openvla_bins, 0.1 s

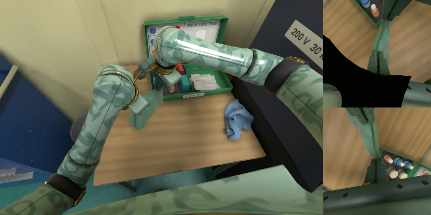R -14 -80 558, -18 37 91, -69 -71 15, 2. L -81 -25 525, 10 10 99, 70 70 -14, 3. Base. Head -11 56. Camera 617, 0 -56 -83

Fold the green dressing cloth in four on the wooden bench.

133 126 128 131 133 137 10 130 124 130 130 133 136 13 128 128 128 128 128
